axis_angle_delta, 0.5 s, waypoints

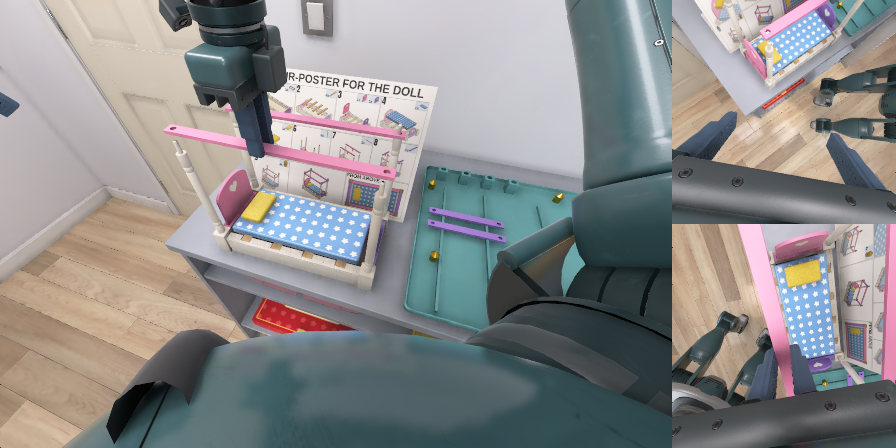R 429 -86 294, 1 0 -100, 72 -70 1, 17. L 487 179 353, -3 -44 -90, -100 7 0, 110. Base. Head -27 49. Camera 99 -35 495, 58 -29 -76, -45 -89 0

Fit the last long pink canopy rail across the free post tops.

right position: 0.0 0.4 -0.4; rotation: 0.82 0.49 0.29 0.3; gripper: 0.0
left position: 0.0 0.0 0.0
head: 0.1 0.0
